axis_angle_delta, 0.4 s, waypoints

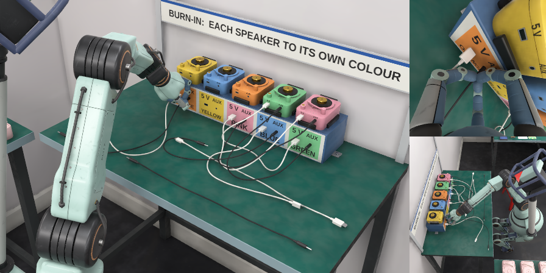R 607 193 48, 64 -4 -76, 31 -90 31, 0, tips 0 -10 132, 5 2 130, -8 5 133. Base. Camera -481 -704 828, 67 50 -54, 60 -80 1

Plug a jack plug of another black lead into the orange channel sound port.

position: -0.4 -0.2 -0.2; rotation: 0.03 -0.76 -0.65 0.2; gripper: 0.0; thumb: 0.0 0.9 -0.5; index: -0.6 -0.2 -0.4; middle: 1.1 -0.6 -0.8
base: 0.1 0.0 0.0
